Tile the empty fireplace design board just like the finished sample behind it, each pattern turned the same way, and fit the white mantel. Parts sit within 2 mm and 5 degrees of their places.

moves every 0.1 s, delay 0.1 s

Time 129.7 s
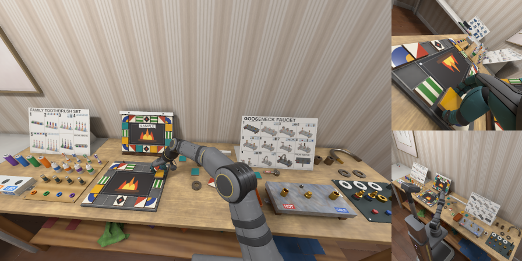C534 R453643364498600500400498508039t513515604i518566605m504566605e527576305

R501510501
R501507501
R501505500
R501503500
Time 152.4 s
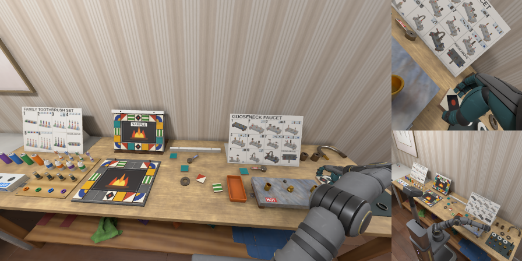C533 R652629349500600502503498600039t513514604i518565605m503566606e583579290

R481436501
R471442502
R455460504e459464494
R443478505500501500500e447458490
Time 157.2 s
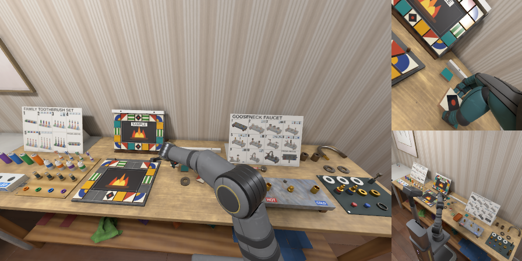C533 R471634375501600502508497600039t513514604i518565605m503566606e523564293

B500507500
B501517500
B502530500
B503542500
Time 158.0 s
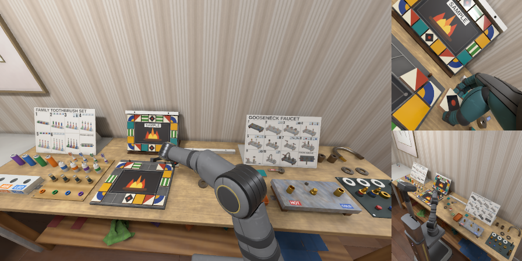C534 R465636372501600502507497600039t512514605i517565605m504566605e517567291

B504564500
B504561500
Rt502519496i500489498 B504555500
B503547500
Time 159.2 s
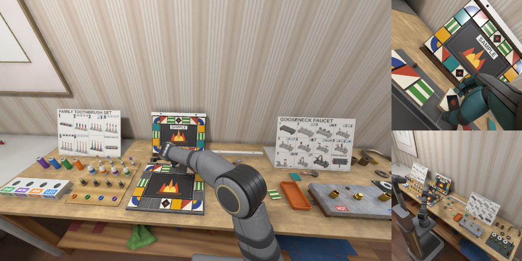C534 R476631377501600502506497600039t512514605i518565605m504566605e529562295

hold
R498508500
R495518501499500501500
R493525501t503519496
R495525501
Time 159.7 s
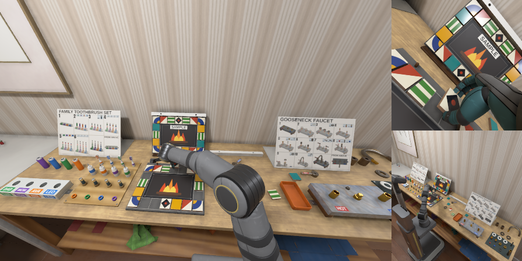C534 R474635377500600502506498600039t512514605i518565605m504566605e527564297

R497520500
R499515500
R501509500
R501506500
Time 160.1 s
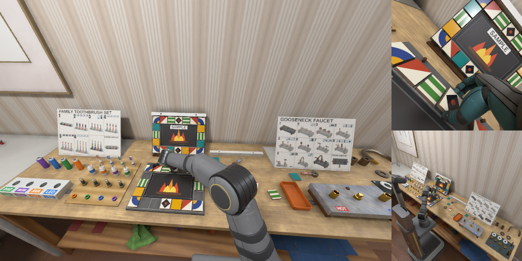C534 R473642377500600502506498600039t513514605i518565605m504566605e526565299

R501503500
R501502500t501514498i500491499m500495499
R501501500t500505500i500497500m500498500
R501501500500501500500t500499500i500501500m500501500
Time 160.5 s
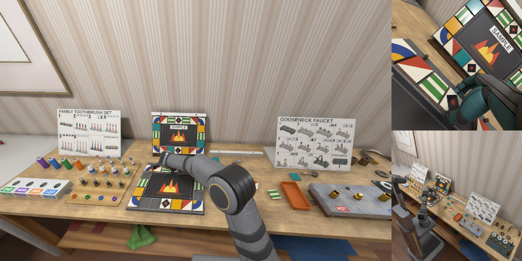C534 R473643377500600502506498600039t513514605i518565605m504566605e525566299

Rt500499500i500501500
Rt500499500i500502500m500502500
Rt500498500i500502500m500503500
Rt500494500i500506500m500506500
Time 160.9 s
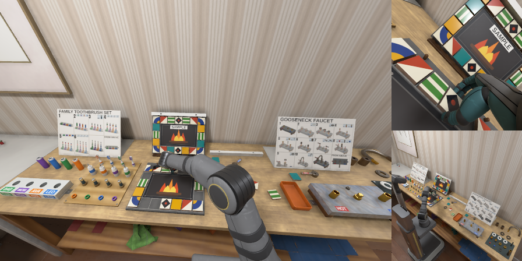C534 R473644377500600502507498600043t513511605i518567605m504568605e525566299

Rm500505500
Rt500496500i500503500m500502500
R501495500
R503482500
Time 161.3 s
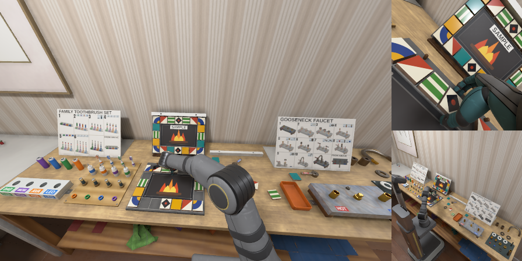C534 R473644377500600502507498600053t513506605i518572605m503572605e525566299

R512470500
R529464499
R547467497
R560476496500499500500
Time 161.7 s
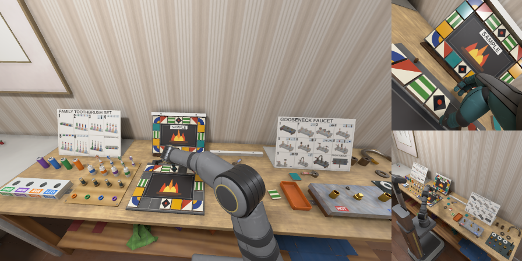C534 R479634377500600502507498600053t513506605i518572605m503572605e529562296

R566486496
R569494496
R569497496
R569498496
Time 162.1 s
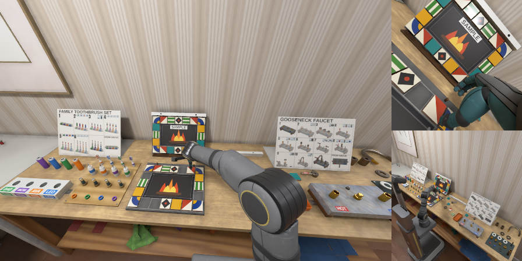C534 R502629376500600502506498600053t513506605i518572605m503572605e539554287

R569499496500499500500
R570500496
R570500496
R570500496
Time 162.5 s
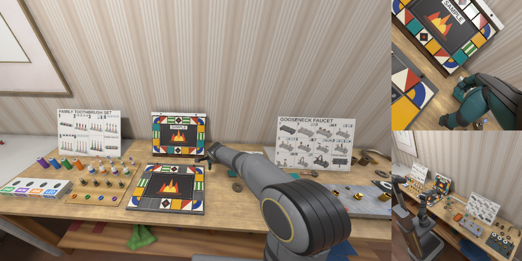C534 R529629374499600502505498600053t513506605i518572605m503572605e547550277

R569499496
R569499496500499499500
R569500496
R570500496
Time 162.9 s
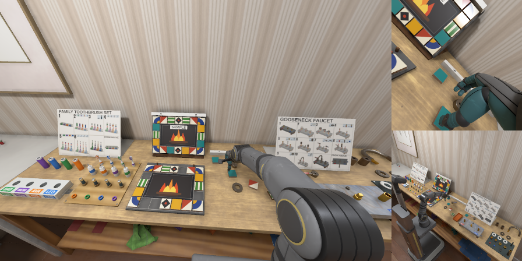C534 R550629373500600502505498600053t513506605i518572605m503572605e550550275

R569500496
R569500496499499500500
R569500495
R569500495e530508505
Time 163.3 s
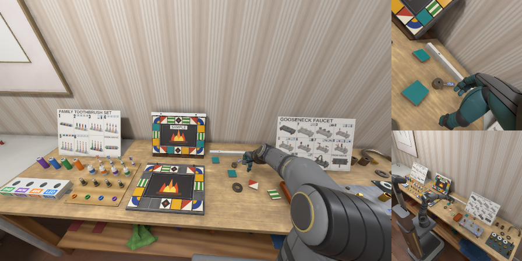C534 R577629372499600501504499600053t513506605i518572605m503572605e558551276

R569500495500499499500
R569500496
R569500496
R569500496500499500500
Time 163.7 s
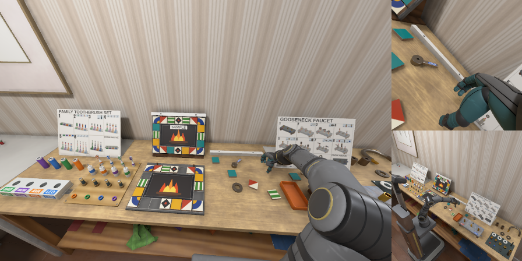C534 R598629371500600501503499600053t513506605i518572605m503572605e567554278

R569501496
R569503496
R566507496
R561513496
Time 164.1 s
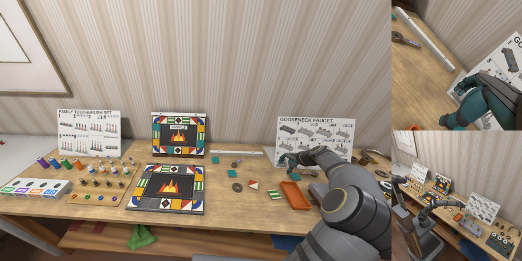C534 R623630369499600501502499600053t513506605i518572605m503572605e579561281

R550519497
R534523498
R518521499
R507514500
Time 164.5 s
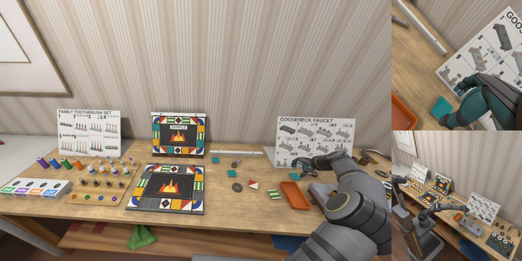C534 R639637368499600501502499600053t513506605i518572605m503572605e591573285

hold
hold
hold
hold
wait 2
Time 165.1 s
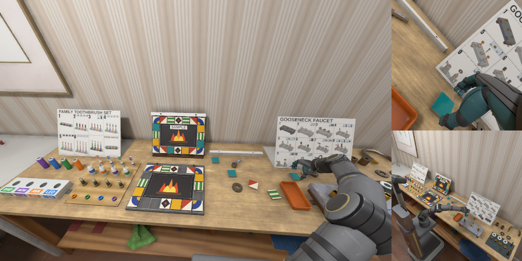C534 R640639368500600501502499600053t513506605i518572605m503572605e591573285

R499500500
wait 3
R499504501501499499500
R499510501
R499514501
R500516501
